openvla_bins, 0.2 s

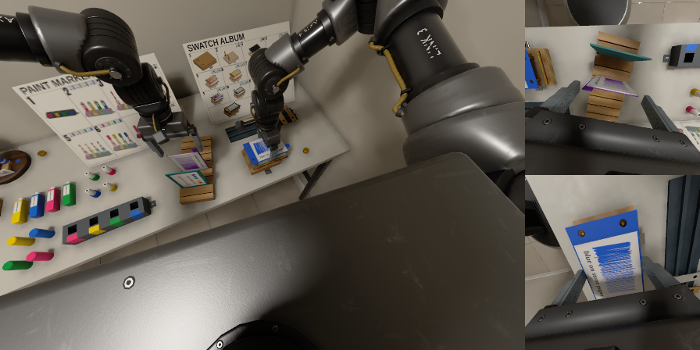R 15 -109 660, 1 42 91, -41 -83 39, 99. L -254 -77 541, 2 53 85, -99 14 -7, 110. Base. Head -18 65. Camera 1429, 0 -43 -90

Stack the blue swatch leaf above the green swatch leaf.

128 129 131 128 128 128 216 128 134 140 128 128 128 255 128 128 128 128 128
